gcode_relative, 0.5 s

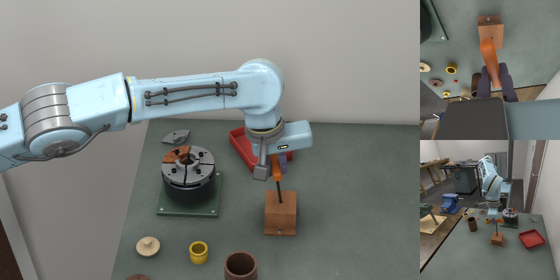R 764 183 156, 13 2 -99, 98 17 13, 15. Camera 784 -719 1058, -10 73 -68, 99 10 -5

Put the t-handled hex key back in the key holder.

G91 G1 X5.7 Y0.5 Z-9.6 A0.0 B0.0 C0.0 S0.0
